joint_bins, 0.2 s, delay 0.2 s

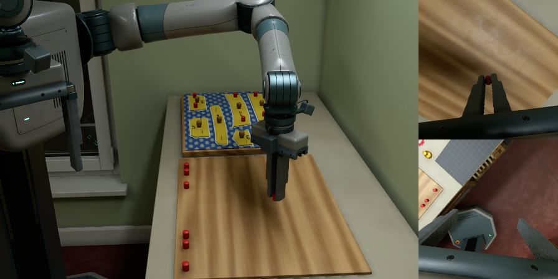R joints 110 60 -80 127 -65 105 -87, 433 -303 330, 0 0 -100, -38 -93 0, 128. L joints 100 36 -114 99 95 -70 134, 621 207 83, 0 0 -100, 96 -29 0, 14. Torso joints 647. Base. Camera 982 -707 677, -46 78 -42, 86 50 -2

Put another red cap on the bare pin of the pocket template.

128 128 128 128 128 128 128 255 133 154 122 136 125 127 131 0 128 128 128 128
